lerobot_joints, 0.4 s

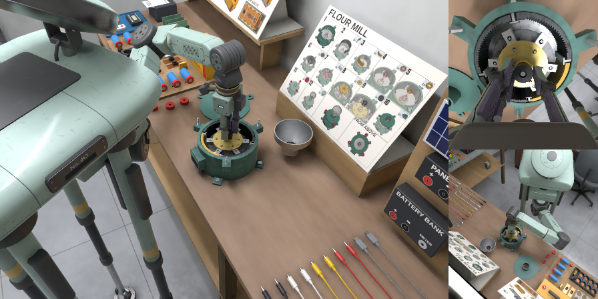R joints -32 102 58 134 58 103 156, 452 -182 919, 0 -1 -100, -100 -8 0, 30. Torso joints 552. Base. Camera -224 -598 1651, 59 38 -71, 53 -85 0
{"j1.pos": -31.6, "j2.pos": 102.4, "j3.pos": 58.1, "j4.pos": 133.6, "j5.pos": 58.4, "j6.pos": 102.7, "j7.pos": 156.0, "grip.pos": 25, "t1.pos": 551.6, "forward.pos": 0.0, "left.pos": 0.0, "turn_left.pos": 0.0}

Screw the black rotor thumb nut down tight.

{"j1.pos": -31.5, "j2.pos": 102.4, "j3.pos": 58.1, "j4.pos": 133.6, "j5.pos": 58.5, "j6.pos": 102.8, "j7.pos": 156.3, "grip.pos": 34, "t1.pos": 551.7, "forward.pos": 0.1, "left.pos": 0.0, "turn_left.pos": 0.0}
